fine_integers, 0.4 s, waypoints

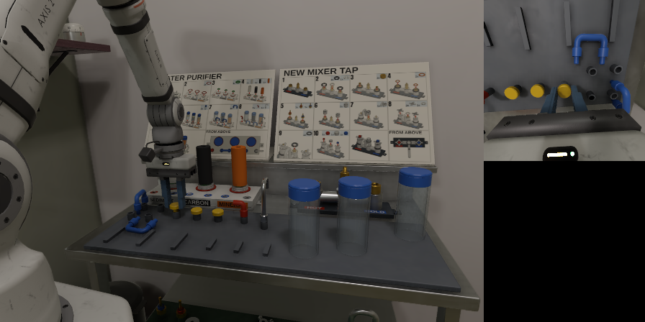R 546 77 50, 0 0 -100, -8 100 0, 26. Camera -92 -338 343, 91 33 -25, 33 -94 -4
54573,7661,5002,-1292,31365,-9,2644

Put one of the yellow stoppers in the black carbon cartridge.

56157,7711,13169,-1288,31350,53,1814
